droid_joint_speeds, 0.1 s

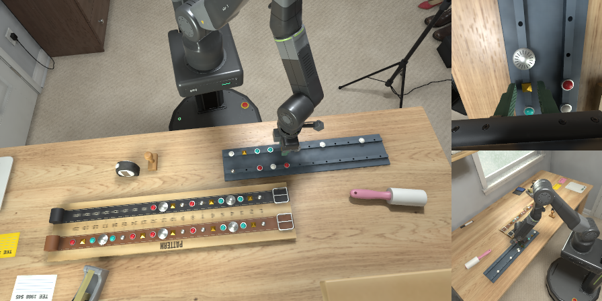R joints -33 51 97 0 32 -50, 475 197 34, 0 0 -100, 99 -12 0, 32. Torso joints 450. Base. Camera 870 -47 928, -43 5 -90, 21 98 -5

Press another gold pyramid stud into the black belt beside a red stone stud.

[0.00, 0.00, 0.00, 0.00, 0.00, 0.00, 1.00, 0.000, 0.000, 0.000, 0.00]
